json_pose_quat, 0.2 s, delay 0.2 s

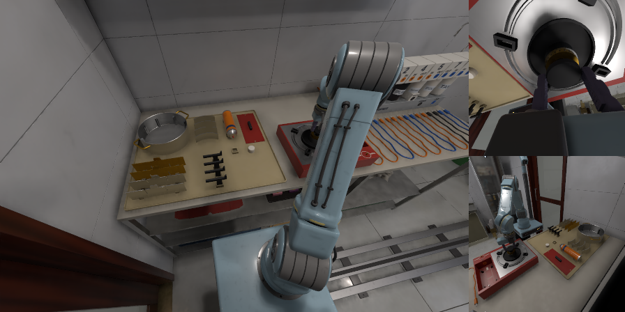R 505 -293 140, 0 0 -100, -26 -97 0, 49. Base. Head -12 51. Camera 15 169 648, 62 -13 -77, -21 -98 0
{"arm": {"position": [0.505, -0.293, 0.140], "rotation": [0.000, -0.991, 0.132, -0.002], "gripper": 0.049}, "base": [0.000, 0.000, 0.000], "head": [-0.208, 0.882]}

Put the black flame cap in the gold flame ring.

{"arm": {"position": [0.504, -0.293, 0.125], "gripper": 0.039}}
